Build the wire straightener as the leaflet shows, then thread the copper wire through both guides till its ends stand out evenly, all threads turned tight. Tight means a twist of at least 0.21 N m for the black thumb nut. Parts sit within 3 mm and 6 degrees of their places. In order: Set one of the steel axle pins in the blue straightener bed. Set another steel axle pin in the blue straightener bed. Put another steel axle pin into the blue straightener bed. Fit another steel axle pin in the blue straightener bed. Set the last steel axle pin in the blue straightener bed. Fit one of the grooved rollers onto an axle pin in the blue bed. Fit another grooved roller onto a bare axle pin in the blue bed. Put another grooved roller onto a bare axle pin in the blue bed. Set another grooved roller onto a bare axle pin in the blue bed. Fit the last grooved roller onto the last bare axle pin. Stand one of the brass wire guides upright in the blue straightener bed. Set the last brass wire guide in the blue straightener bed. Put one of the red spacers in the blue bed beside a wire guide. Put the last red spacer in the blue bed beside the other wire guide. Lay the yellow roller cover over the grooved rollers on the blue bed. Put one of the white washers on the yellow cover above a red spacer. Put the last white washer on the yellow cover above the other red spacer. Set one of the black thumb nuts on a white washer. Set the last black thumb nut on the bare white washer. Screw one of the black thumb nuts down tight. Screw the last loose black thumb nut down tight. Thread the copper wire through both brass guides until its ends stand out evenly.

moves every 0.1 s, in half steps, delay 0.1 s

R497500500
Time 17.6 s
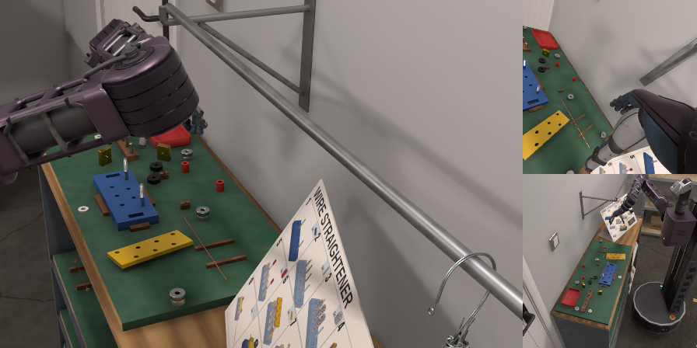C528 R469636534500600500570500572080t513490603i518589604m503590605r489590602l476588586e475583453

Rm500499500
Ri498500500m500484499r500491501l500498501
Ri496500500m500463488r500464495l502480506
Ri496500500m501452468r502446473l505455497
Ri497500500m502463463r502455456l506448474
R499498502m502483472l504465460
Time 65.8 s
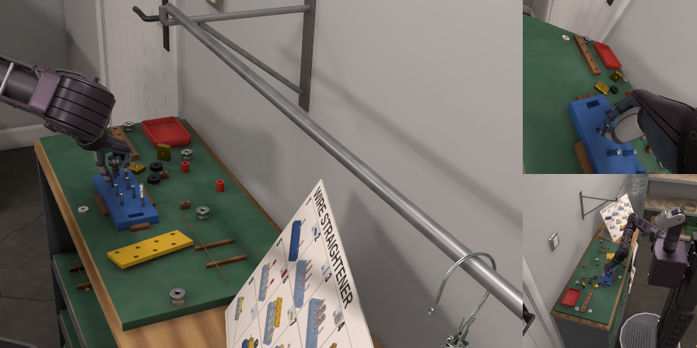C528 R430694602500600501558500582000t513531604i514548605m506537556r491535549l482534545e436621525

hold
hold
hold
Rt500503499i500498499
R499502502t499500500i500499500
Rt500498500i500502500
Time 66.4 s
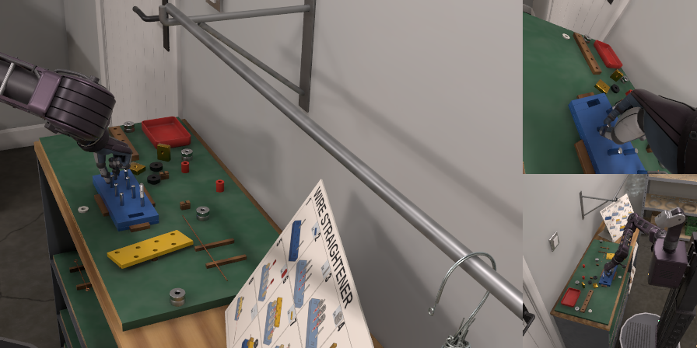C528 R430695602500600500558500582000t513531604i513548605m506537556r491535549l482534545e436621525

R499498502t500496500i500504500
R497486500t501495500i500505500
R500470503t501498500i500501500m500500501r500500501
R506448511t500489500i499511500m500499503r500499502l501499502
R517434526500502500500t500490500r500498503e509454511
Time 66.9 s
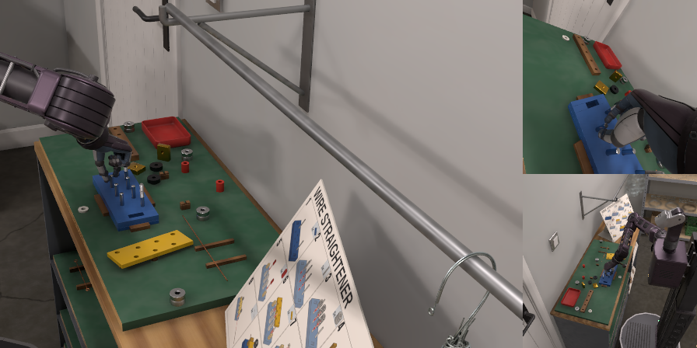C528 R430691603500600500558500582005t513527605i513552605m506537556r491535550l482534545e437618524

R537440548500506500500m500499503r500498503l501498503e518456537
R557458571500508500500m500500504e526462562
R571482589500510500500r500500502l500500501e527478582
R578494599498512499500l500500501e526490595
R581506602500512497500e520500602
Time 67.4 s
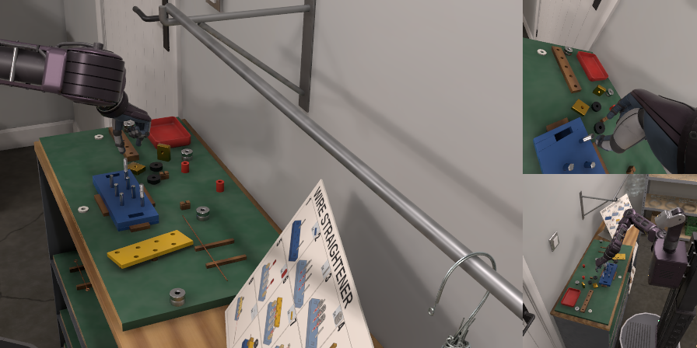C528 R443680618499600500562501578019t513517605i512562605m506536562r492533553l482532548e442610541

R581514602501512498500r500501501l500500501e514504602
R578532597501512498500
R567548585501510498500r500501501
R548548560501506498500r500500501l500501501
R531538538500504497500
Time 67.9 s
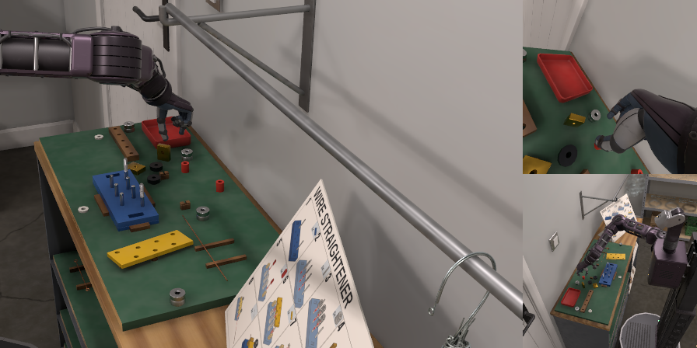C528 R462687642499600500569501572020t513517605i512562605m506536562r492534555l482532549e443615564

R512522516
R503512505
hold
R497502500
hold
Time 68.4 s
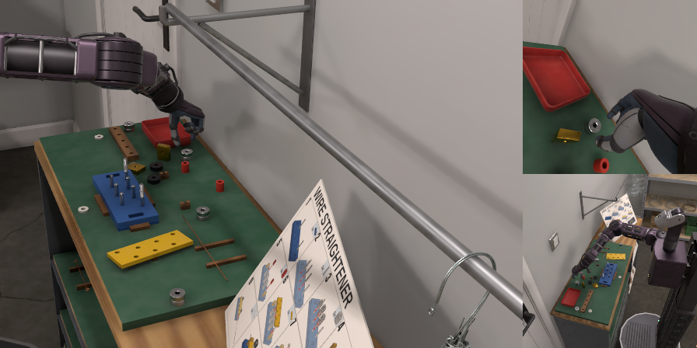C528 R465692645500600500570500571020t513517605i512562605m506536562r492534555l482533550e443618567

hold
hold
R499508504
R499516510502502501500
R499520513
R499518513
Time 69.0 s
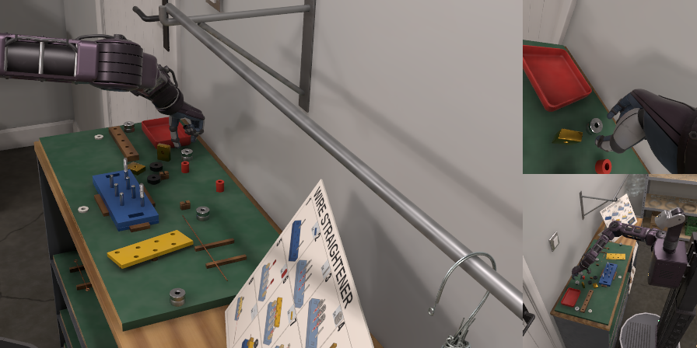C528 R465694646500600500571500570020t513517605i512562605m506536562r492534555l482533550e442620569

R499524510
R498528506
R499522502
R497514500
hold
